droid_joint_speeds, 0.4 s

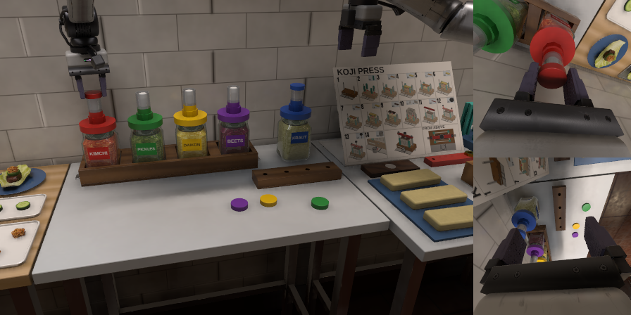R joints -27 -1 -38 137 -19 -115 -53, 160 -60 349, -1 1 -100, -98 17 1, 94. L joints 31 59 -56 66 72 -61 -2, 451 555 244, 0 0 -100, 9 100 0, 42. Torso joints 699. Base. Camera -560 677 515, 79 -43 -44, -47 -88 0

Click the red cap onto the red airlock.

[0.00, 0.00, 0.00, 0.01, 0.00, 0.00, 0.00, 0.00, -0.02, -0.09, 0.00, -0.16, -0.01, 0.06, -0.08, 0.65, -0.001, 0.000, 0.000, 0.000]
